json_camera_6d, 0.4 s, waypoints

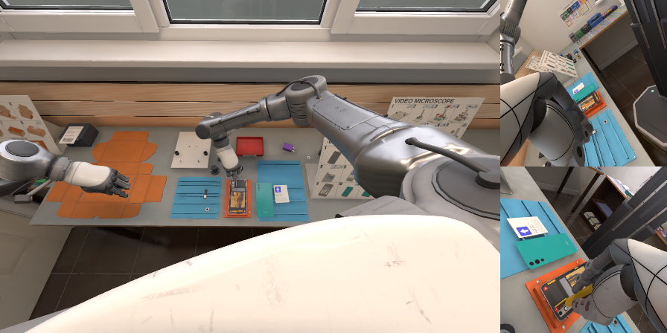R -71 25 809, -3 53 85, 46 76 -46, 4, tips 17 38 134, 26 58 135, 8 59 135, -11 38 70. L -407 89 589, 17 49 85, -99 8 15, 0, tips 23 -48 87, 19 -52 135, 6 -47 80, -11 -44 71. Base. Head -18 60. Camera 829, 0 -50 -87
{"right": {"position": [-0.071, 0.025, 0.809], "rotation": [0.888, -0.377, 0.261, 0.458, 0.762, -0.458], "gripper": 0.004, "thumb": [0.017, 0.038, 0.134], "index": [0.026, 0.058, 0.135], "middle": [0.008, 0.059, 0.135], "ring": [-0.011, 0.038, 0.070]}, "left": {"position": [-0.407, 0.089, 0.589], "rotation": [-0.001, 0.866, -0.501, -0.985, 0.084, 0.149], "gripper": 0.000, "thumb": [0.023, -0.048, 0.087], "index": [0.019, -0.052, 0.135], "middle": [0.006, -0.047, 0.080], "ring": [-0.011, -0.044, 0.071]}, "base": [0.000, 0.000, 0.000], "head": [-0.315, 1.046]}

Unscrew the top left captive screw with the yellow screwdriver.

{"right": {"position": [-0.071, 0.026, 0.810], "rotation": [0.332, -0.811, 0.482, 0.943, 0.286, -0.169], "gripper": 0.000, "thumb": [0.020, 0.055, 0.128], "index": [0.024, 0.050, 0.132], "middle": [0.006, 0.048, 0.130], "ring": [-0.011, 0.038, 0.070]}, "left": {"position": [-0.407, 0.088, 0.589], "rotation": [-0.001, 0.866, -0.501, -0.985, 0.084, 0.149], "gripper": 0.000, "thumb": [0.023, -0.048, 0.087], "index": [0.018, -0.052, 0.135], "middle": [0.006, -0.047, 0.080], "ring": [-0.011, -0.044, 0.071]}, "base": [0.000, 0.000, 0.000], "head": [-0.313, 1.046]}
